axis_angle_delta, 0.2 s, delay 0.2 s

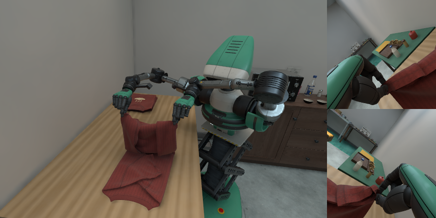R 619 -223 1055, 41 31 -86, 69 51 51, 0, tips 15 40 123, 16 55 124, 7 45 62, -10 43 56, -22 42 51. L 470 -20 1053, 39 13 -91, -87 -28 -41, 0, tips 16 -40 123, 16 -55 124, 7 -45 63, -10 -43 56, -22 -42 51. Base. Camera 988 438 1434, -63 -66 -42, -74 68 4

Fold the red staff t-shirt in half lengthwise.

right position: 2.2 1.5 -2.9; rotation: -0.59 0.81 0.02 4.2; thumb: 0.1 0.8 -0.3; index: 0.1 -0.9 -0.3; middle: 0.0 0.0 0.1; ring: -0.1 0.0 0.0; little: 0.1 -0.1 0.1
left position: 2.2 1.5 -2.9; rotation: -0.28 0.92 0.29 3.1; thumb: 0.1 -1.0 -0.4; index: 0.2 1.0 -0.4; middle: 0.0 0.1 0.1; ring: 0.0 0.0 0.0; little: 0.1 0.1 0.1
base: 0.0 0.0 0.0
